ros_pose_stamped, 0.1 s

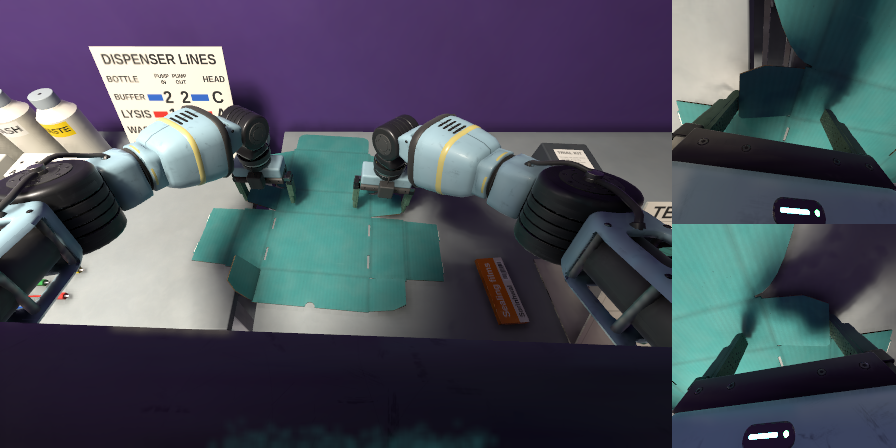R 599 -91 22, 0 3 -100, -6 -100 -3, 110. L 609 189 29, 0 -4 -100, -5 -100 4, 110. Base. Head 2 56. Camera 147 2 590, 56 2 -83, 4 -100 0
right_pose: {position: {x: 0.5991, y: -0.0910, z: 0.0223}, orientation: {x: -0.999, y: 0.030, z: 0.001, w: 0.017}}
right_gripper: {position: 0.1100}
left_pose: {position: {x: 0.6094, y: 0.1893, z: 0.0293}, orientation: {x: 0.999, y: -0.025, z: -0.001, w: 0.021}}
left_gripper: {position: 0.1100}
base: {forward: 0.0000, left: 0.0000, turn_left: 0.000}
head: {pan: 0.036, tilt: 0.972}

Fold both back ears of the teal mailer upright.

right_pose: {position: {x: 0.5996, y: -0.0774, z: 0.0390}, orientation: {x: -0.999, y: 0.031, z: 0.000, w: 0.037}}
right_gripper: {position: 0.1095}
left_pose: {position: {x: 0.6080, y: 0.1746, z: 0.0453}, orientation: {x: 0.999, y: -0.027, z: -0.001, w: 0.041}}
base: {forward: 0.0000, left: -0.0002, turn_left: 0.000}
